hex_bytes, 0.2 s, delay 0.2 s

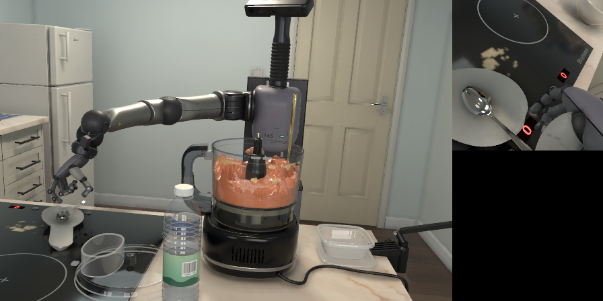R -365 371 1024, 29 91 -28, -95 31 2, 35, tips 13 7 93, 13 72 94, 5 37 62, -8 34 55. Camera 408, 1 21 98, 100 -5 0

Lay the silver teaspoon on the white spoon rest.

7F97716FE7DB82A7E88EF800800800800800800800800800800800800
